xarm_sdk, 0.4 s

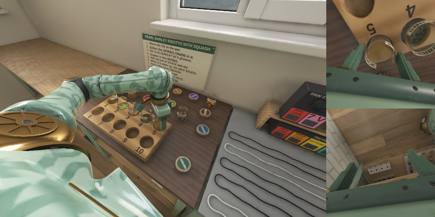R 29 -605 729, 0 -1 -100, -1 100 -1, 110. L 406 282 891, 0 0 -100, 49 87 0, 68. Base. Head 40 45. Camera 155 53 1312, 54 45 -71, 64 -77 0
right.set_servo_cartesian([28.9, -604.8, 728.6, -179.4, 0.2, -179.4])
right.set_gripper_position(850)
left.set_servo_cartesian([406.2, 281.7, 891.0, -179.8, 0.0, 150.4])
left.set_gripper_position(524)
base.move(0.0, 0.0, 0.0)
head.move(40.1, 45.1)

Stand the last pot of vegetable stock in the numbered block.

right.set_servo_cartesian([28.7, -605.1, 728.4, -179.5, 0.2, -179.4])
left.set_servo_cartesian([411.0, 298.3, 954.0, -179.9, 0.1, 152.7])
base.move(0.0, -0.2, 0.0)
